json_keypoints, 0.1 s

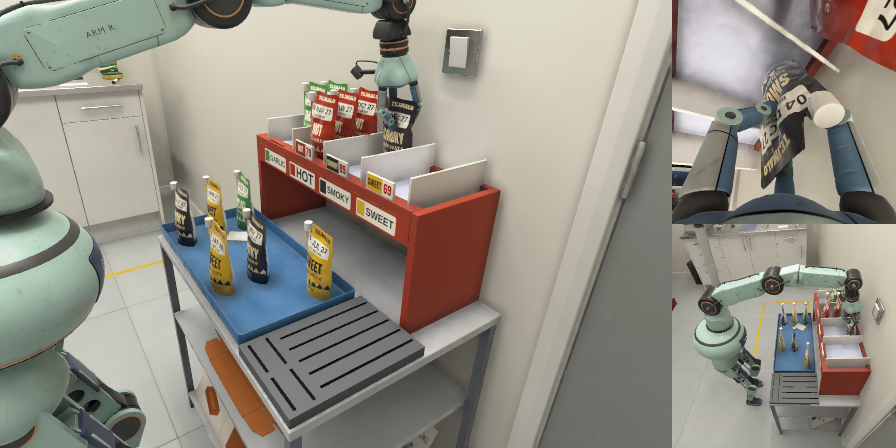R 732 -69 358, 19 0 -98, 98 0 19, 15, tips 0 -15 146, 14 8 146, -13 9 145. Base. Camera 57 -773 571, 52 73 -44, 82 -58 2
{"arm": {"points": [709.2, -68.7, 475.7, 714.5, -68.5, 354.5, 749.3, -68.6, 361.2], "thumb": [0.0, -15.2, 146.4], "index": [13.9, 8.2, 145.8], "middle": [-12.8, 9.3, 145.4]}, "base": [0.0, 0.0, 0.000]}

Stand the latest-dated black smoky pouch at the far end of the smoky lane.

{"arm": {"points": [709.3, -68.7, 474.7, 721.0, -68.5, 354.7, 742.8, -68.6, 358.9], "thumb": [0.0, -14.2, 144.4], "index": [10.9, 6.2, 143.3], "middle": [-11.3, 6.3, 142.9]}, "base": [0.1, 0.1, 0.000]}
